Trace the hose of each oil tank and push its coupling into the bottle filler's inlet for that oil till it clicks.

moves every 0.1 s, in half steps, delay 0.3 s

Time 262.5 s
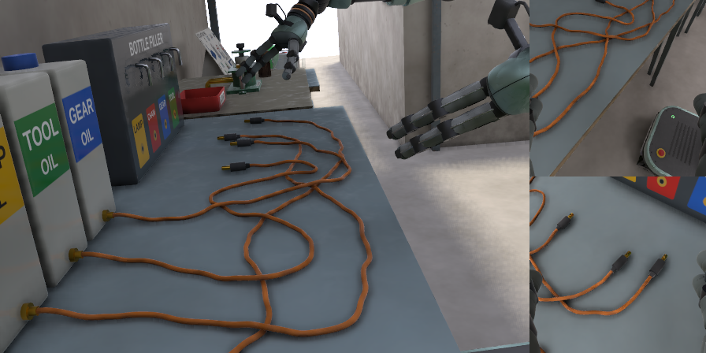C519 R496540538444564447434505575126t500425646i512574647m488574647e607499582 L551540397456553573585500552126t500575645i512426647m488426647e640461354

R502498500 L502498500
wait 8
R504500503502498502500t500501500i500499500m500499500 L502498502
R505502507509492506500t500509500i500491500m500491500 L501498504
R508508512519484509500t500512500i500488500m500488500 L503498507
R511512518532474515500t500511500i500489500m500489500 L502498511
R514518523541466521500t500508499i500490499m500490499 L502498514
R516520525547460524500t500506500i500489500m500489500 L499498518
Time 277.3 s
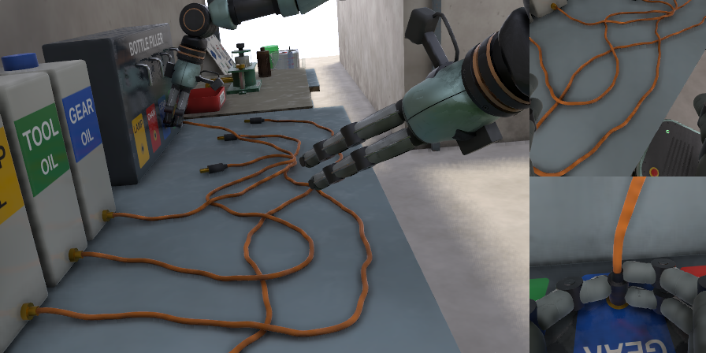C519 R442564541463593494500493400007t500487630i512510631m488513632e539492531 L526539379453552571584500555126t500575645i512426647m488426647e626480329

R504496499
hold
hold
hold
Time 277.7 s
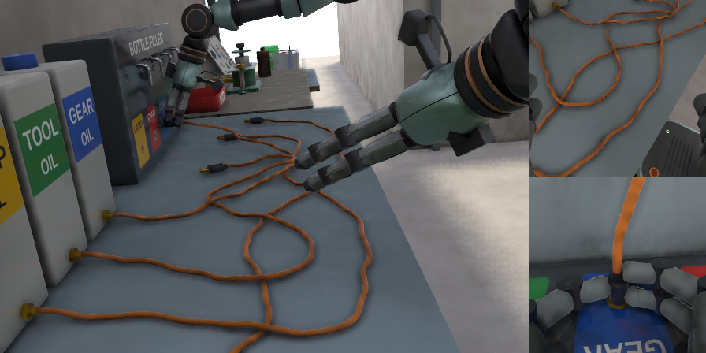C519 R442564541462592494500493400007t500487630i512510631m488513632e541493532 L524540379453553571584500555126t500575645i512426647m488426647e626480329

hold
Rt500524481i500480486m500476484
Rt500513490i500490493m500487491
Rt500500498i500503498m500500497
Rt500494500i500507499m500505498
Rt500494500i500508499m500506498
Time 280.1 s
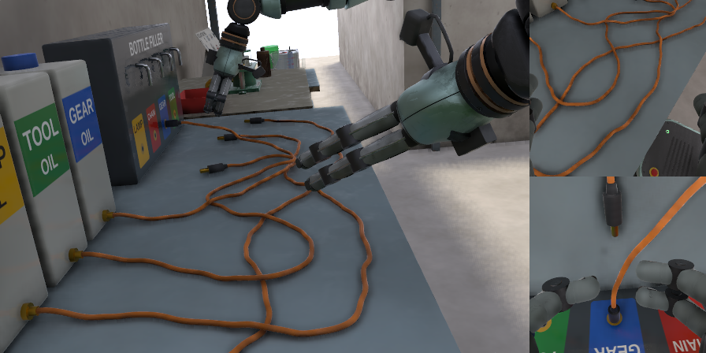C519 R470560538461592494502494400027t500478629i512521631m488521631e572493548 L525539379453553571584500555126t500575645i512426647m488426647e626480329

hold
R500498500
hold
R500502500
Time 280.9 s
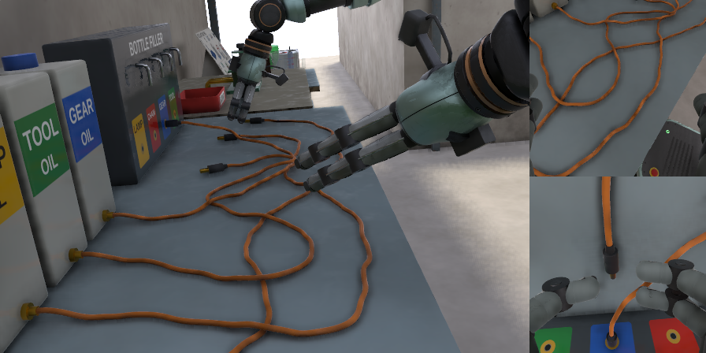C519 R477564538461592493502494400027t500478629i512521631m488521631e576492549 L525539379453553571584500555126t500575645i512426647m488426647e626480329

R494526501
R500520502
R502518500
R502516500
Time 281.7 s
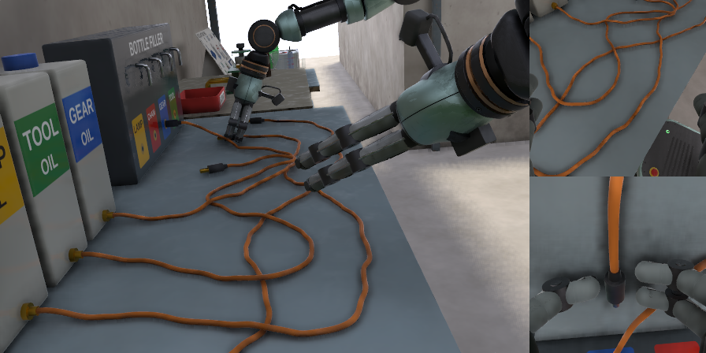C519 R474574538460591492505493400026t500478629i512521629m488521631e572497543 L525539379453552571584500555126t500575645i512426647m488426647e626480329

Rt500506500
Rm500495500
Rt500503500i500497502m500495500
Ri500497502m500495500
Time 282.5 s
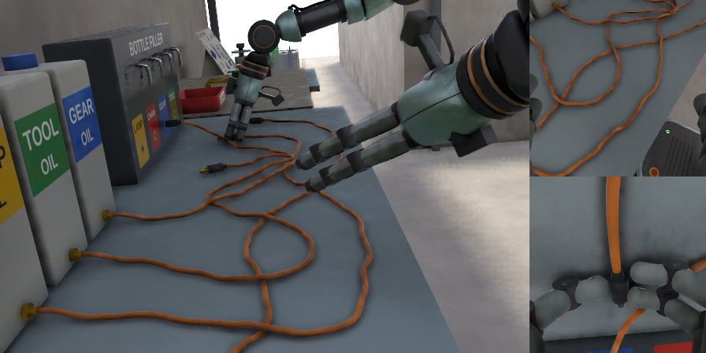C519 R474574538461591492505493400013t500484630i512516629m488514631e572497542 L525540378453552571584500555126t500575645i512426647m488426647e626480329

Ri500497502
Ri500497502
Ri500497502
Ri500497502
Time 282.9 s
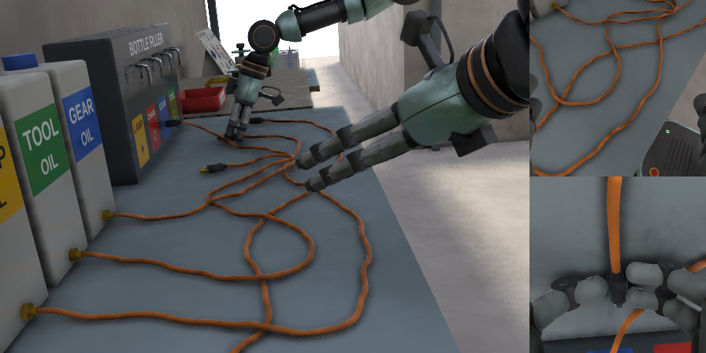C519 R474574538461591492505493400013t500483630i512513629m488514631e572497542 L525540378453552571584500555126t500575645i512426647m488426647e626480329

Rt500506497i500499500m500496498
Rt500516490i500491496m500488493
Rt500524483i500484491m500481488
Rt500524482i500482490m500480487
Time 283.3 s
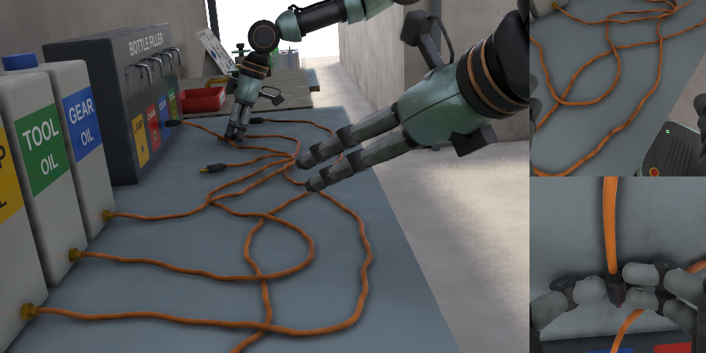C519 R474574538461592492505493400012t500483629i512511629m488513630e572497542 L525540378453552571584500555126t500575645i512426647m488426647e626480329

Rm500479487
Rt500524481i500481489
Ri500480489m500478486
hold
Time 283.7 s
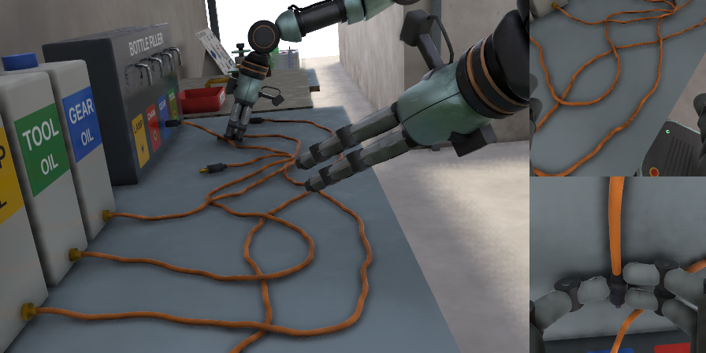C519 R474574538461592492505493400009t500486629i512512628m488513630e572497543 L525539378453552571584500555126t500575645i512426647m488426647e626480329

hold
R507486504
R514464503
R515434497t500524481
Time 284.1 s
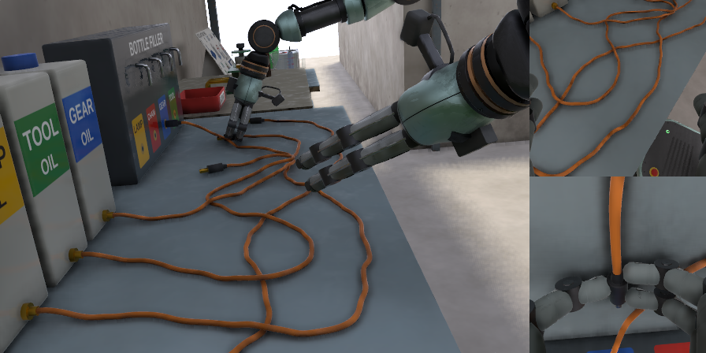C519 R474574538461592492505493400009t500486629i512512629m488513630e572497543 L525539378453552571584500555126t500575645i512426647m488426647e626480329

R515418487t500521484i500483489m500480488
R502430458t500520485i500484490m500481489
R486458426500502502500t500522483i500482488m500479487
R474480407
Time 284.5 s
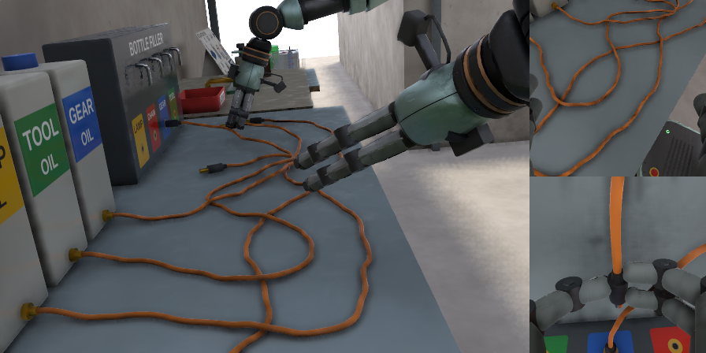C519 R476563537461592492505494400008t500487629i512511630m488513631e577491550 L525539379453553571584500555126t500575645i512426647m488426647e626480329

R469490404500502500500t500519486i500484490m500481489
R466494405500502500500i500485491
R469496404500504500500
R470496406
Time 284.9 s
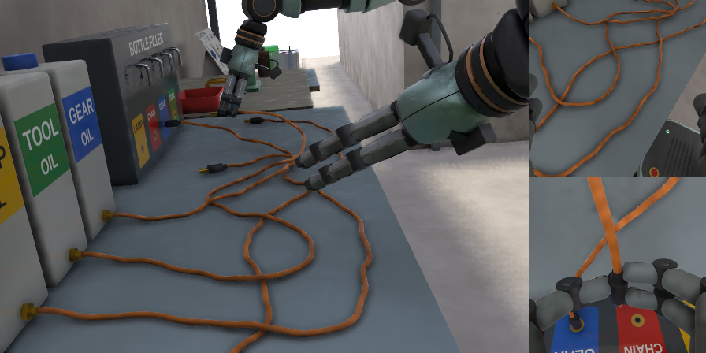C519 R472557520460591493504494400008t500487630i512511630m488513631e574500537 L525539379453553571584500555126t500575645i512426647m488426647e626480329

R468498406500504502500
R459506418
R452516435
R447528461
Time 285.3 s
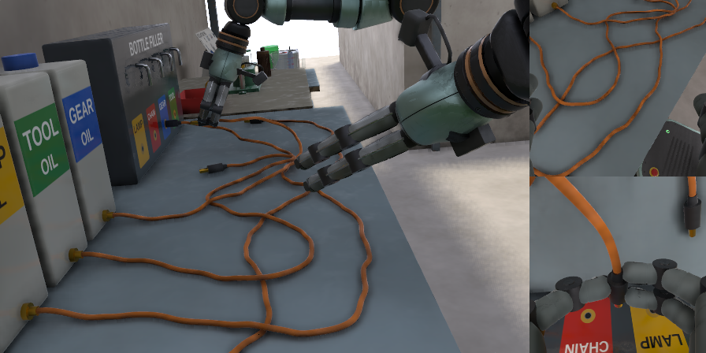C519 R464557499459591494502494400008t500487630i512511630m488513631e567507514 L525539379453553571584500555126t500575645i512426647m488426647e626480329

R447534487t500522484i500483489m500480488
R455524501t500524481i500481487m500478486
R467510503t500525479i500479486m500476484
R483500503t500524480i500480487m500477485
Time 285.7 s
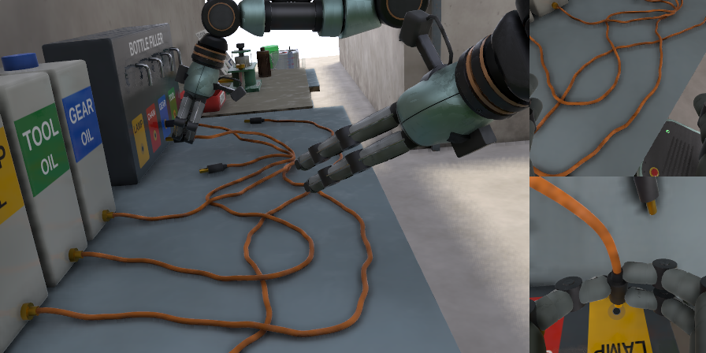C519 R453562490459591494501494400008t500487630i512511630m488513631e556506503 L525540378453553571584500555126t500575645i512426647m488426647e626480329

Rt500522483i500482488m500479487
Rt500520486i500484490m500481489
hold
hold
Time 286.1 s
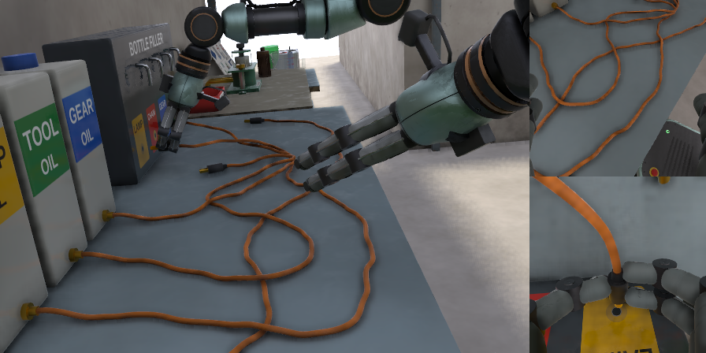C519 R448564490459591494501494400008t500487630i512511631m488513631e551505502 L525540379453553571584500555126t500575645i512426647m488426647e626480329

R495500505500502500500
R487500505500502498500
R483498505
R485498503
R487498502
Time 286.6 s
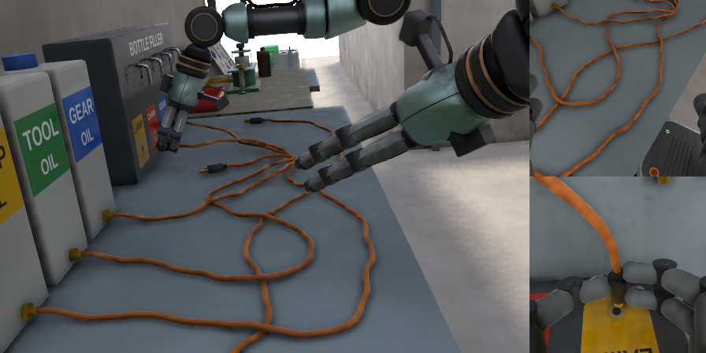C519 R448564490459591494501494400008t500487630i512511631m488513632e550504502 L525540379453553571584500555126t500575645i512426647m488426647e626480329

R487496502
R487496502
R489498502t500521484i500483489m500480488
R491498502t500523482i500481487m500478486
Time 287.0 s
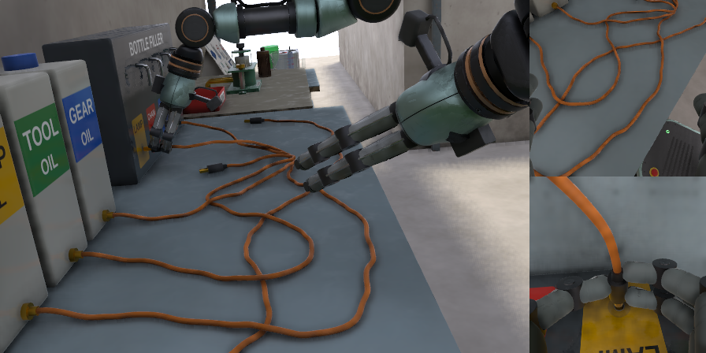C519 R444564491460591494500494400008t500487630i512511631m488513632e546503502 L525540379453553571584500555126t500575645i512426647m488426647e626480329

Rt500525479i500479485m500476484
Rt500526478m500475483
hold
R491496502
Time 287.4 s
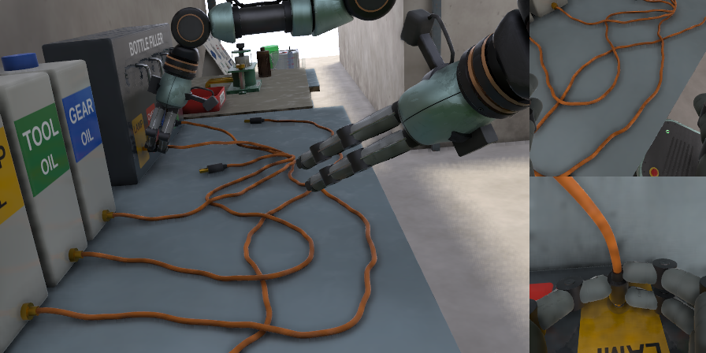C519 R443564491460592494500494400008t500487630i512511631m488513632e545502502 L525539379453552571584500555126t500575645i512426647m488426647e626480329

R485496501
R477496502
R475494503
R471492502
R465490503500500502500
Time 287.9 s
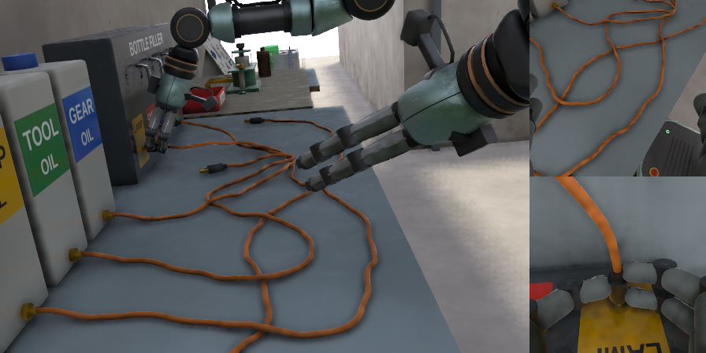C519 R442564491460592494500494400008t500487630i512511631m488513632e543502502 L525539379453552571584500555126t500575645i512426647m488426647e626480329

R459488502
hold
hold
R477492502
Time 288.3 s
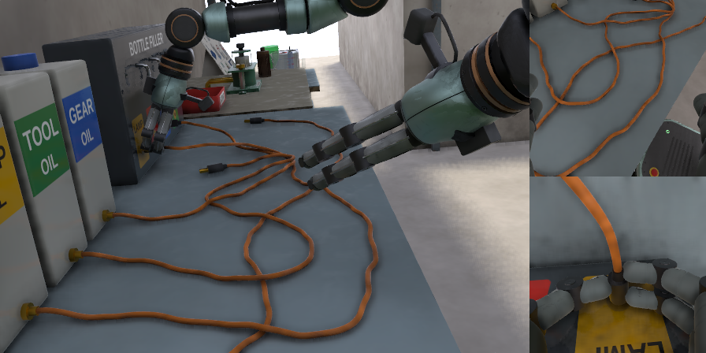C519 R440564491461592494500494400007t500487630i512511631m488513632e540500501 L526539378453552571584500555126t500575645i512426647m488426647e626480329

R487492502
R498496502
R506496501
R506498501
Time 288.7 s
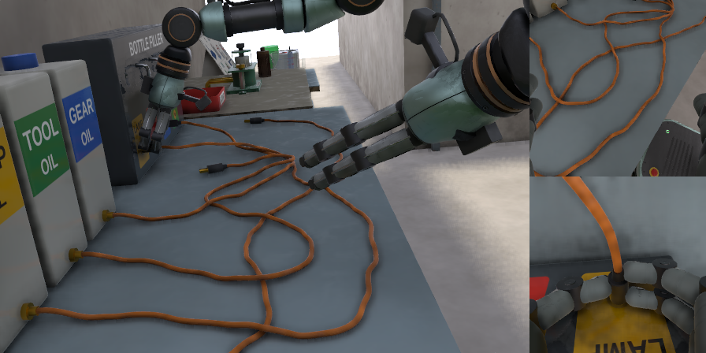C519 R440564491461592494500494400007t500487630i512511631m488513632e541501501 L526539379453552571584500555126t500575645i512426647m488426647e626480329

hold
Rt500524481i500480487m500476485
Rt500522483i500482488m500478487
Rt500523482i500481488m500478486
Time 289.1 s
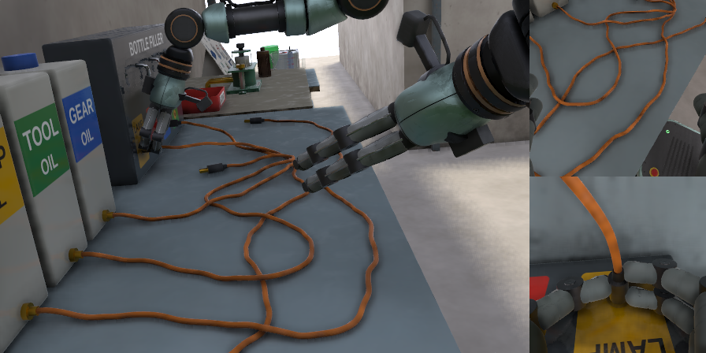C519 R440564491460592494500494400007t500487630i512511631m488513632e543501502 L524540379453553571584500555126t500575645i512426647m488426647e626480329

R506498501t500517487i500487491m500484490
Rt500505495i500498496m500495495
R506498501t500495499i500506499m500504498
Rt500494500i500507500m500505499
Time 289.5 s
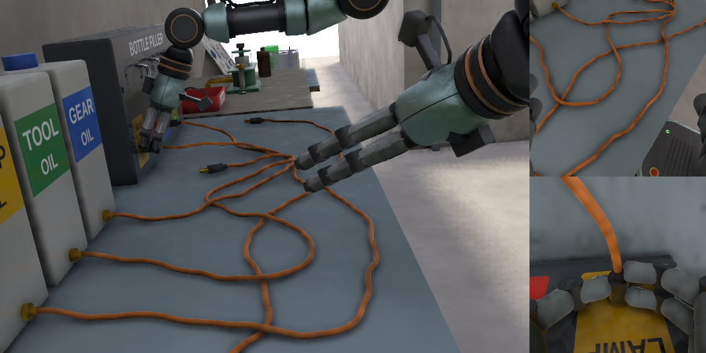C519 R440564491460591494500494400007t500487630i512511631m488513632e543501502 L525540379453553571584500555126t500575645i512426647m488426647e626480329

Rt500494500i500507500m500505499
Ri500503500m500503500
Rt500499500m500501500
hold
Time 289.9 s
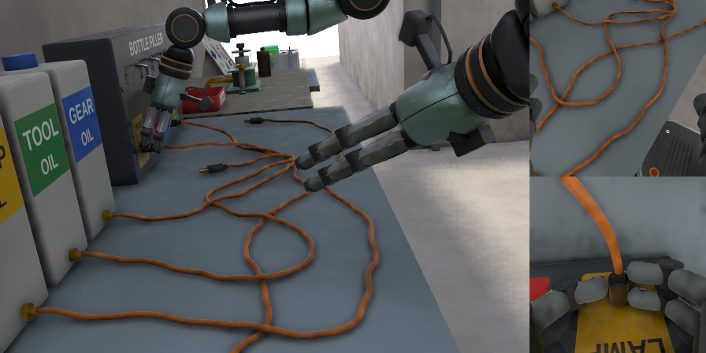C519 R441564491460592494500494400018t500482630i512517630m488517631e543502502 L525539379453553571584500555126t500575645i512426647m488426647e626480329

Rt500501500
hold
hold
R512476500t500496500i500503500m500504500
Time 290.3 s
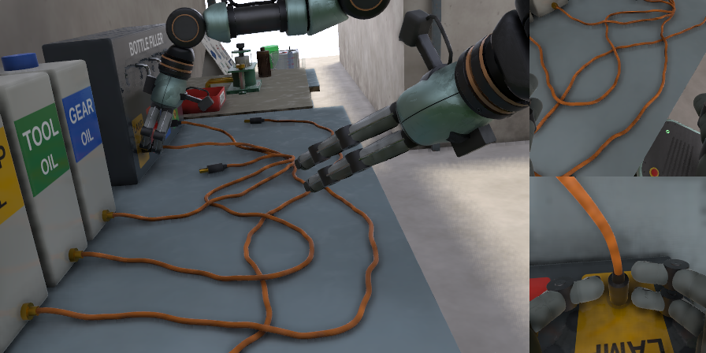C519 R441564491460592494500494400020t500481629i512518630m488518630e543502502 L525540379453553571584500555126t500575645i512426647m488426647e626480329

R524458501
R546454497500494500500m500503500
R567466491500486500500
R585494485500476500500
R591520482500468500500
